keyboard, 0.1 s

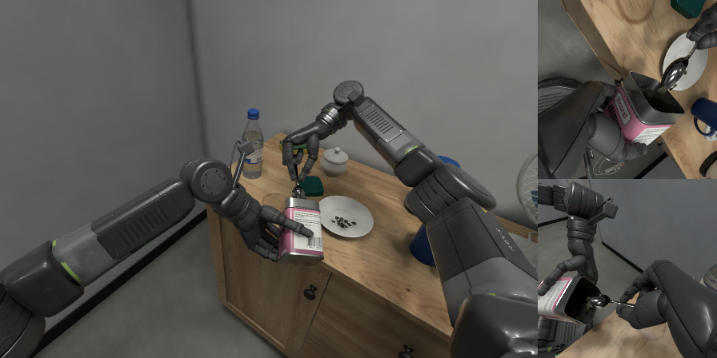R 86 356 456, -9 78 -62, -100 -7 5, 0, tips 16 36 124, 17 53 125, 6 44 69, -10 41 61, -21 40 55. L 85 402 311, 92 25 -30, 12 -91 -39, 67, tips 18 -7 125, 20 -89 125, 3 -88 125, -13 -88 122, -28 -85 109. Camera 500, 4 63 78, 100 -6 0

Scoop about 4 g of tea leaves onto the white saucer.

R> w4 L> x15
